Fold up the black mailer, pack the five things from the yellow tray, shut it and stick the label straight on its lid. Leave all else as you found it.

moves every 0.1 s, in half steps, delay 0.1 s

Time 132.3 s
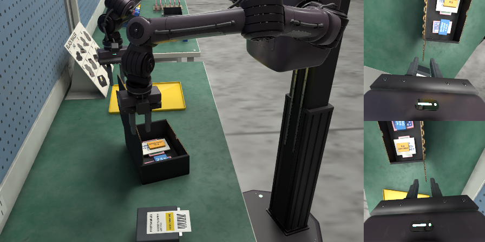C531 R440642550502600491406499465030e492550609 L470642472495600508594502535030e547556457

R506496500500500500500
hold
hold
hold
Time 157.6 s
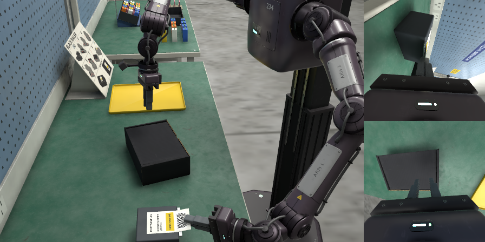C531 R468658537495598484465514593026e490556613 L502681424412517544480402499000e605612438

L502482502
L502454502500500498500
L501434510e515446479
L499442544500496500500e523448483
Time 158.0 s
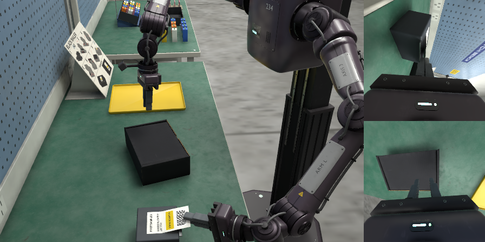C531 R468659536495599484465514593026e490556613 L501676424412518544479402498000e607607436

L491462580500494502500e527466492
L488482599500494502500e518484497
L487494603500494502500e504494498
L485498605500496502500
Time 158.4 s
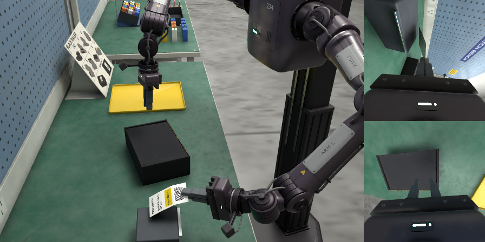C531 R468659537495599484465514593026e490555613 L500668439410518541479402498000e613598433

L485498603502496502500
L487500603502496502500
L485500605500496502500
L483498605500494500500
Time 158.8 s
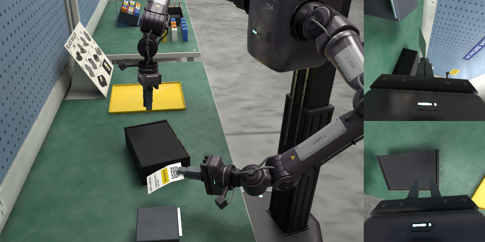C531 R468659536495599484465514593026e490555613 L496668462409516538481402496000e612600434

L485498605500494500500
L485498603500494500500
L484498601500494500500
L483498603500492500500
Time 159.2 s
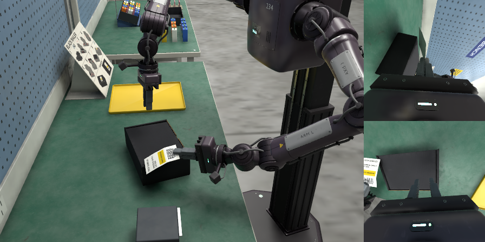C531 R468659537495599484465514593026e490555613 L492668485407516533481402495000e609607436

L483496603500492500500e462554528
L483492603500492498500e458554533
L482490601498490498500e457560543
L480492599498486498500
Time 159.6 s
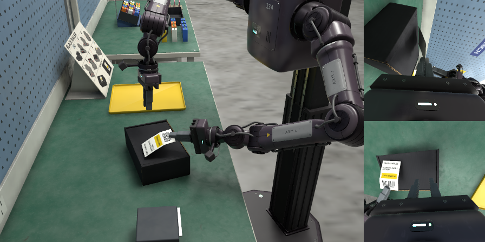C531 R468658537495599484465514593026e490555613 L488667508405517528481402494000e601619442

L480494591498484498500
L490508556
L499526518
L502534498
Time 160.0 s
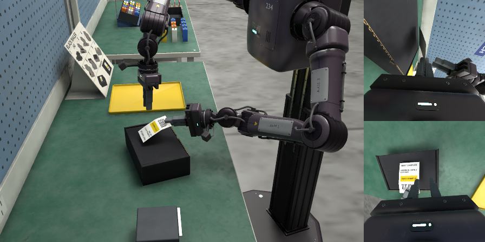C531 R468659537495598483465514593026e490555613 L484667526403518519480402493000e594633455

L502530496
L502518498
hold
hold
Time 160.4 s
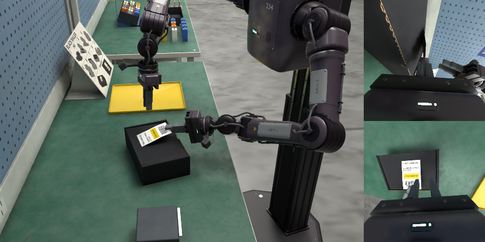C531 R468659537495599484465514593026e490555613 L484673525403518519480402493000e594634457

hold
R497520478504500502500 L504500500500498500500
R493542453510500507500 L504502500500496500500
R492548443511502509500 L500506498
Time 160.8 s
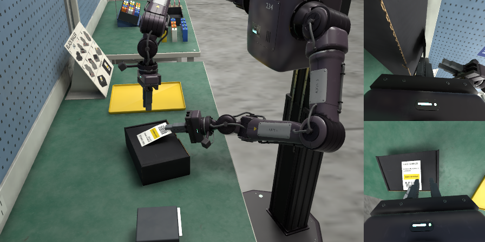C531 R468660535494599485465513593026e490557609 L484673526403518518480402493000e594634457

R491546445509502509500 L500508498
R491546447510502507500 L502508502
R493546453510502507500 L504508502
R498544472
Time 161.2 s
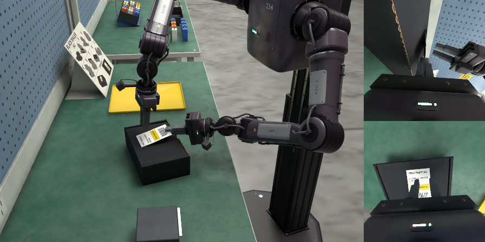C531 R465672522489599493466503594026e491564589 L484675525403518517480402493000e594635458

R500538494 L502500502
R500530504
R500520504 L500498504500500500510
R502510502 L502498502500500500509
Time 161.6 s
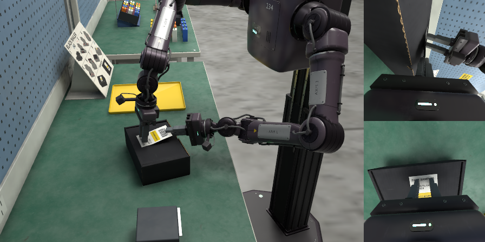C531 R464680518487599496466500594026e493571582 L484676525403518517480402493000e594636458

L502500502
hold
hold
hold
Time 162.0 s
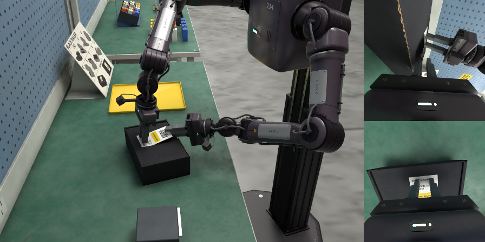C531 R464681518487599495466500594026e493572582 L484676525403518517480402493010e594636458

hold
hold
hold
hold
L504498500
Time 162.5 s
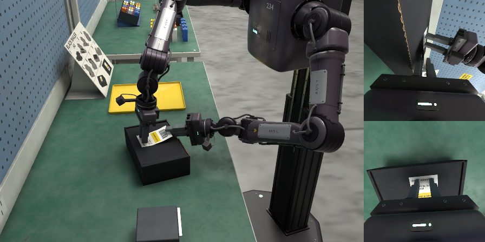C531 R464681518487599495466500594026e493572582 L484676525403518517480402493009e594636458

L528498496
R504506502 L555498491
R508494505 L567488490e534482476
R518482507 L563476486500500500540e532474470
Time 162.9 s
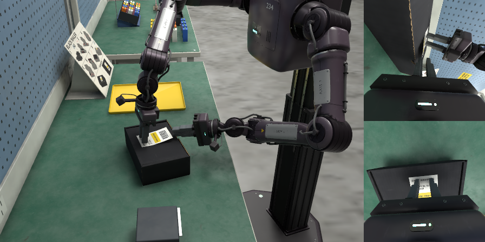C531 R465681518487599495466500594026e493572582 L492676524403519517480402493009e598634456

R537480516e497476514 L542474463500500500540e530462462
R555492524 L524476437500500502540e527450454
R541512517 L513476425500500502540
R518526507 L509476422500500500529
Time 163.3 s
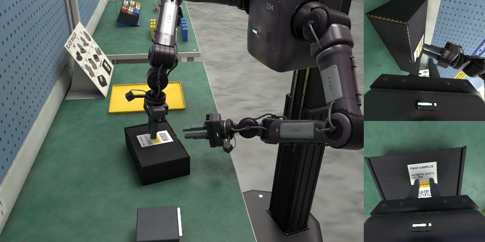C531 R473679522487599495466500594026e492567586 L501670513403518517480402493028e605626448

R504522504 L509478422
R502508504 L511478423
R506498504 L511476423
R515490509 L509478428500502500500
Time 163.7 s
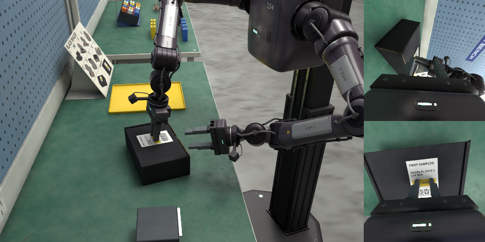C531 R474681522487599495466500594026e492569586 L503665495403519517480402493049e611612439

R537486516 L507486458
R555492524
R541508519
R515520509
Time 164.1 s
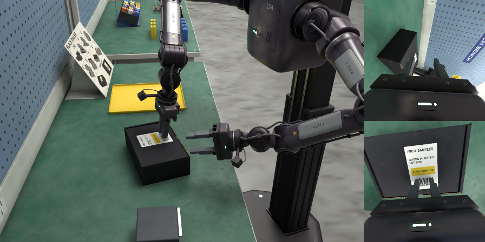C531 R483680525487599495466500594026e491567589 L504663487403519518480402493050e615604436

R504516502
R502504500
R502486500
R498464506500500500534
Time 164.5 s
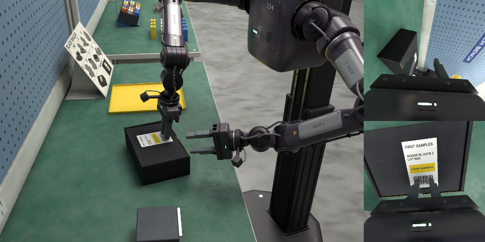C531 R483681525487599496466500594026e491568589 L504663487403519518480402493050e615604436

R480448531496500500500
R462446558492498495500e491460574
R455446569492498494500e495462586
R453446569492500495500e501468584
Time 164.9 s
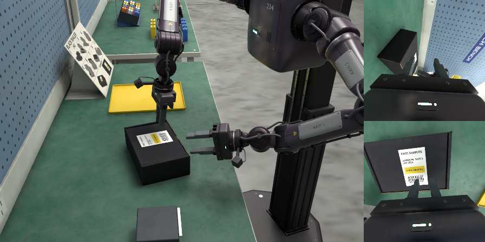C531 R477670533489599492466504594034e490561599 L504663487403519518480402493050e615604436

R454448567492500495500e507470583
R454448567492498494500
R454448565492498494500e513490581
R458452561494500496500e513502573
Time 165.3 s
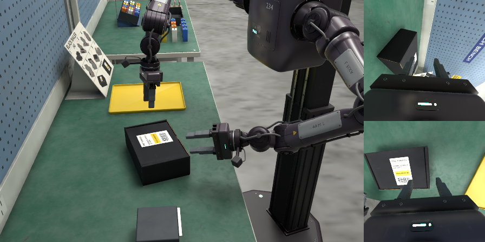C531 R467659548493599486465511593060e491554619 L504663487403519518480402493050e615604436

R475470541496500498500e508506539
R493490516
hold
hold
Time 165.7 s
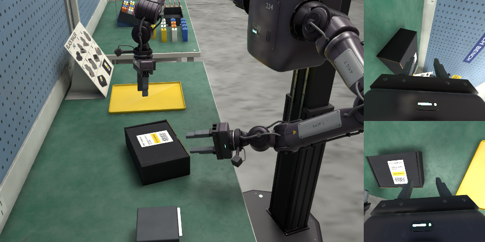C531 R462653555495598483465514593060e493554630 L504663488403519518480402493050e615604436

hold
hold
hold
hold
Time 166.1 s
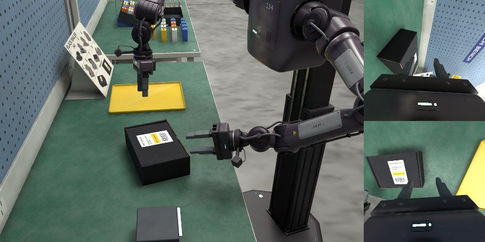C531 R462653555495598484465514593060e493554629 L504663487403519518480402493050e615604436

R500500500
hold
hold
R502498502
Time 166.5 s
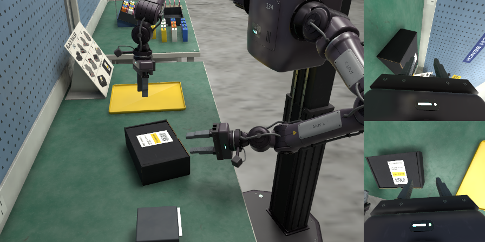C531 R462654555495599484465514593060e493555629 L504663487403519518480402493050e615604436

hold
hold
hold
hold
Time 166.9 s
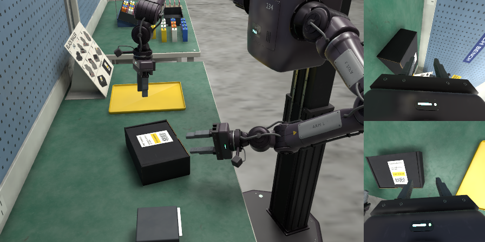C531 R462654555495598484465514593060e493555629 L504663488403519518480402493050e615604436

hold
hold
hold
hold
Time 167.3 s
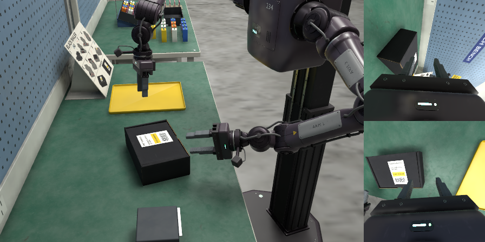C531 R462654555495598484465514593060e493555629 L504663487403519518480402493050e615604436

done
